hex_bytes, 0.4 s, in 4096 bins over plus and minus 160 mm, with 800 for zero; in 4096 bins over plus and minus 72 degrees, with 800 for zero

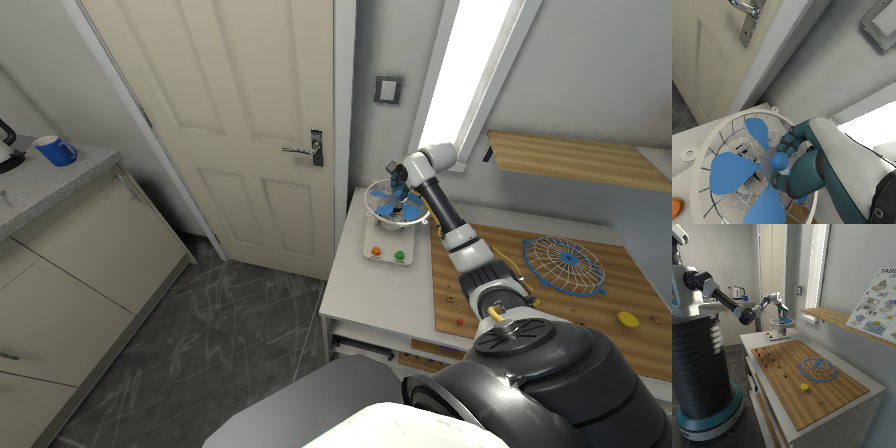R 210 517 601, 2 100 0, -20 1 98, 29, tips 15 25 124, 24 69 125, 6 68 125, -10 40 66, -21 39 59. Base. Head -26 47. Camera 705, 0 74 67, 100 0 0

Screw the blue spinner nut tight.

8068007FA7FA7F93C8B4B800800800800800800800800800800800800800800800800800800800800
